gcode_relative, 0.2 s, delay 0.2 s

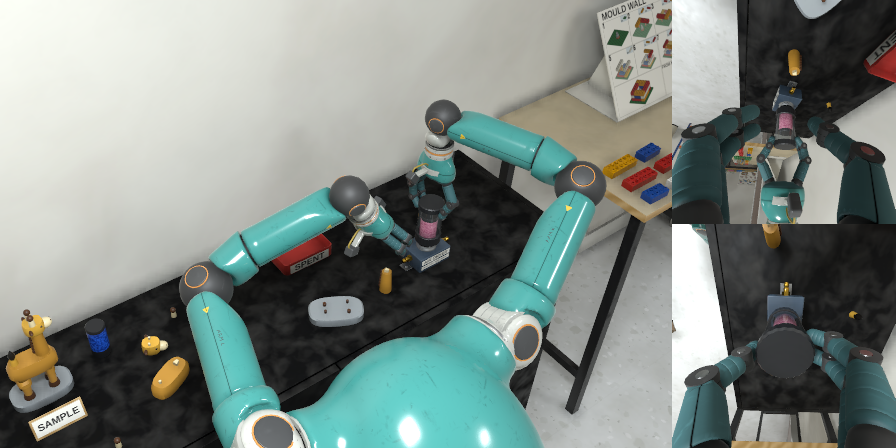R 457 -410 156, 0 0 -100, 99 11 0, 46, tips 0 -32 145, 12 32 147, -12 32 147. L 402 -241 193, 15 -54 -83, 96 26 0, 53, tips 0 36 146, 12 -34 147, -12 -34 147. Base. Camera -506 548 1299, 60 -44 -67, -58 -82 1

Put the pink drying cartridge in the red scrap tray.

T1 G91 G1 X0.7 Y-1.5 Z37.0 A0.0 B0.0 C0.0 S31.7
T2 G91 G1 X8.2 Y-22.9 Z-4.9 A0.0 B0.0 C0.0 S51.8
